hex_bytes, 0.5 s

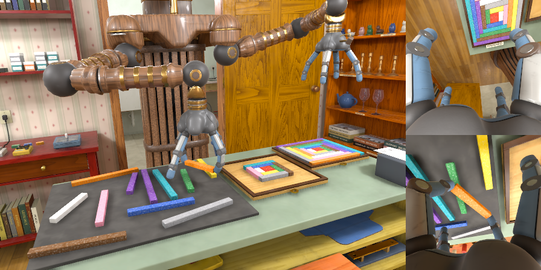R -25 342 871, 0 100 0, 76 0 -65, 119, tips 0 -69 179, 127 0 172, 0 69 179, -130 0 170. L 533 121 1233, 0 100 0, -59 0 -81, 195, tips 0 110 179, 110 0 179, 0 -110 179, -110 0 179. Camera 418, -1 27 96, 100 4 0

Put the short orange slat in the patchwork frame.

BDBB6585D8077F2B8A76B800800800800800800800800800800800800800801800800800800000800800800800800800800800800800800800
